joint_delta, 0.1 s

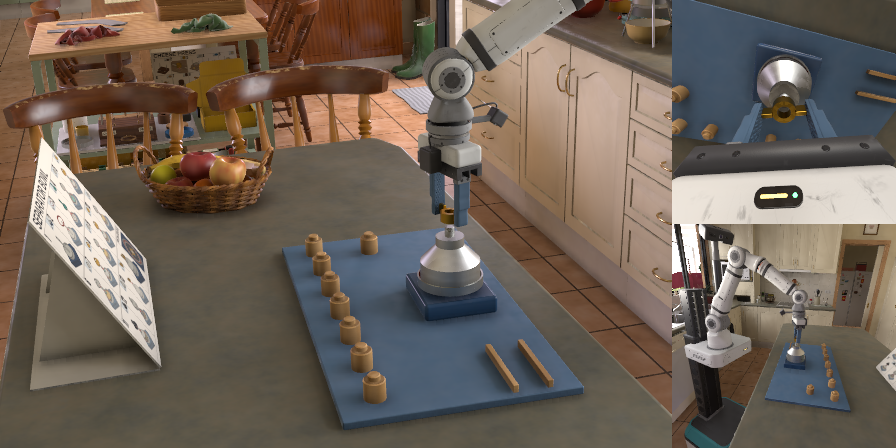R joints -12 21 103 0 56 -25, 558 102 1069, 0 0 -100, -59 80 0, 53. Torso joints 537. Base. Camera 490 1556 1646, 16 -91 -38, -99 -15 -5

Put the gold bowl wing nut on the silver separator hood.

R500505504500490500490
